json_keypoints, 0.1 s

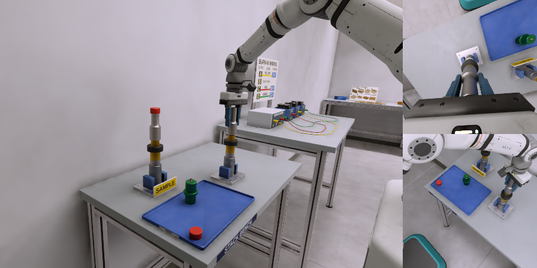R 675 -246 234, -1 0 -100, 17 99 0, 38. Base. Camera 170 548 417, 62 -75 -24, -76 -65 5
{"arm": {"points": [676.0, -246.6, 353.6, 670.5, -275.2, 233.6, 680.3, -217.7, 233.6]}, "base": [0.0, 0.0, 0.000]}

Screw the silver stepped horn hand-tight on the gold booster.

{"arm": {"points": [675.3, -246.1, 353.3, 668.7, -281.6, 233.3, 680.7, -210.3, 233.3]}}
